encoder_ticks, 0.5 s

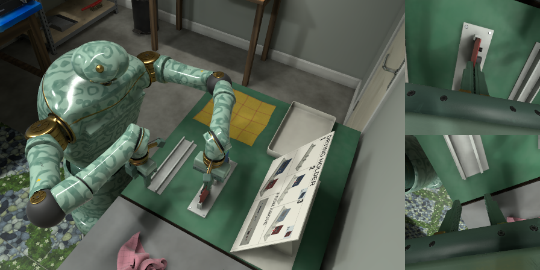R joints 127 38 -88 128 144 -112 38, 427 -122 96, 0 1 -100, 100 -1 0, 43. L joints 121 12 -90 75 -112 105 128, 612 3 81, 1 -14 -99, -99 -13 0, 1. Torso joints 117. Base. Camera 911 -545 1042, -35 56 -75, 81 58 6
3496,2480,1051,3505,3683,779,2478,43,3421,2180,1021,2902,779,3238,3508,1,117,0,0,2048

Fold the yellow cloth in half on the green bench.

3497,2481,1051,3505,3684,778,2478,43,3420,2178,1021,2901,778,3236,3509,22,117,0,0,2048
